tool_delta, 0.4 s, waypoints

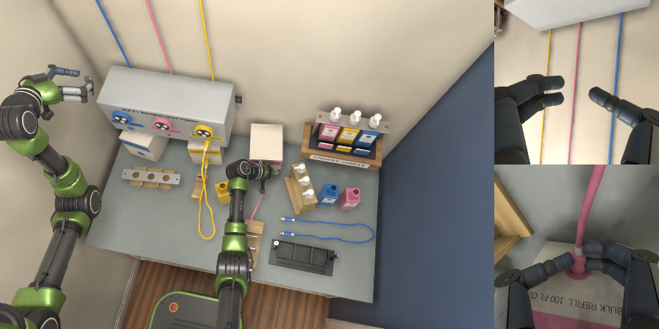R 70 1330 495, 16 96 23, -98 18 -6, 7, tips 0 -10 125, 12 13 130, -12 15 131. L -430 733 549, 57 47 68, -77 0 64, 29, tips 0 23 129, 12 -22 130, -12 -23 130. Base. Camera 2173, 0 93 38, 100 1 0

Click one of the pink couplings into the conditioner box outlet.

R490498501500500500493t500519485i500480487m500479487 L500499499500500500499t500500500i500500500m500500500 B499500499
